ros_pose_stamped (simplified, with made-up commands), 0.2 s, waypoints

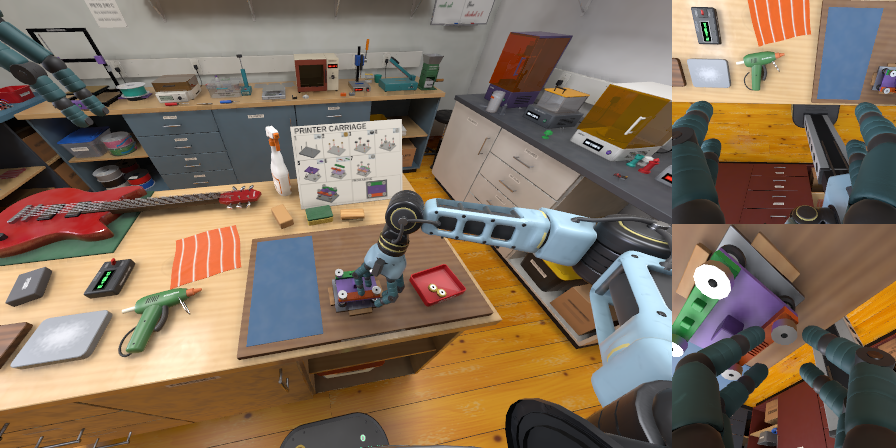R 374 -148 956, -20 21 -96, -74 -67 0, 29, tips 19 -23 131, 19 23 131, -19 22 131, -19 -22 131. L 476 303 1351, 0 0 -100, 0 -100 0, 112, tips 19 66 131, 19 -66 131, -19 -66 131, -19 66 131. Base. Head -10 45. Camera 134 -14 1448, 69 -12 -71, -17 -98 0
right_pose: {position: {x: 0.3745, y: -0.1483, z: 0.9560}, orientation: {x: -0.905, y: 0.400, z: 0.134, w: 0.058}}
right_gripper: {position: 0.0295}
right_thumb: {thumb_x: 0.0186, thumb_y: -0.0229, thumb_z: 0.1309}
right_index: {index_x: 0.0186, index_y: 0.0227, index_z: 0.1309}
right_middle: {middle_x: -0.0186, middle_y: 0.0219, middle_z: 0.1306}
right_ring: {ring_x: -0.0186, ring_y: -0.0223, ring_z: 0.1305}
left_pose: {position: {x: 0.4759, y: 0.3031, z: 1.3513}, orientation: {x: 1.000, y: 0.000, z: -0.001, w: 0.000}}
left_gripper: {position: 0.1117}
left_thumb: {thumb_x: 0.0186, thumb_y: 0.0661, thumb_z: 0.1310}
left_index: {index_x: 0.0186, index_y: -0.0661, index_z: 0.1310}
left_middle: {middle_x: -0.0186, middle_y: -0.0661, middle_z: 0.1310}
left_ring: {ring_x: -0.0186, ring_y: 0.0661, ring_z: 0.1310}
base: {forward: 0.0000, left: 0.0000, turn_left: 0.000}
head: {pan: -0.174, tilt: 0.787}

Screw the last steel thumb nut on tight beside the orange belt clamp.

right_pose: {position: {x: 0.3690, y: -0.1565, z: 0.9563}, orientation: {x: -0.985, y: 0.093, z: 0.147, w: 0.012}}
right_gripper: {position: 0.0298}
right_thumb: {thumb_x: 0.0186, thumb_y: -0.0234, thumb_z: 0.1306}
right_index: {index_x: 0.0186, index_y: 0.0234, index_z: 0.1307}
right_middle: {middle_x: -0.0186, middle_y: 0.0221, middle_z: 0.1306}
right_ring: {ring_x: -0.0186, ring_y: -0.0224, ring_z: 0.1304}
left_pose: {position: {x: 0.4759, y: 0.3032, z: 1.3512}, orientation: {x: 1.000, y: 0.000, z: -0.001, w: 0.001}}
